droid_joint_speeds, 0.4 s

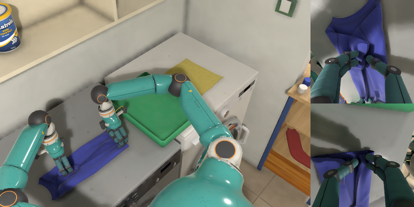R joints 121 53 -76 88 113 -100 -118, 493 -101 28, -29 0 -96, -96 -3 29, 17, tips 0 -18 145, 12 16 147, -12 16 146. L joints 128 52 -87 76 -62 97 33, 540 120 33, -28 -1 -96, 91 -32 -26, 17, tips 0 18 145, 12 -16 147, -12 -16 147. Torso joints 337. Base. Camera -121 309 1003, 48 -49 -72, -72 -69 -1

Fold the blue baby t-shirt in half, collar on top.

[0.04, 0.04, 0.02, 0.10, -0.10, 0.05, 0.05, 0.81, 0.000, -0.003, 0.000, 0.000, 0.005, 0.000, 0.000, 0.005, 0.000, 0.05, 0.06, 0.01, 0.14, -0.11, -0.09, 0.08, 0.81, 0.000, 0.004, 0.000, 0.000, -0.005, 0.000, 0.000, -0.003, 0.000, 0.000, 0.000, 0.000, 0.000]
